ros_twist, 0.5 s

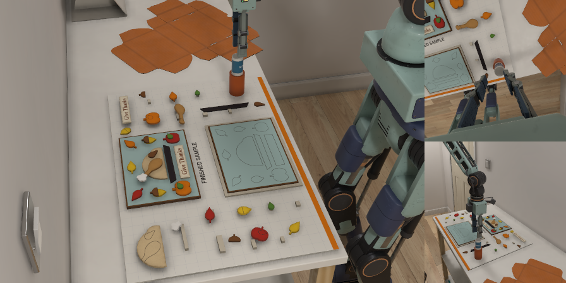R 378 -254 175, -1 1 -100, -1 -100 -1, 46. Base. Camera 711 1060 1018, -14 -74 -66, -98 20 -1

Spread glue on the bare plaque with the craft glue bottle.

twist: {linear: {x: 0.005, y: -0.022, z: -0.020}, angular: {x: 0.00, y: 0.00, z: 0.00}}
gripper: {position: 0.046}
cmd_vel: {linear: {x: 0.000, y: 0.000}, angular: {z: 0.000}}
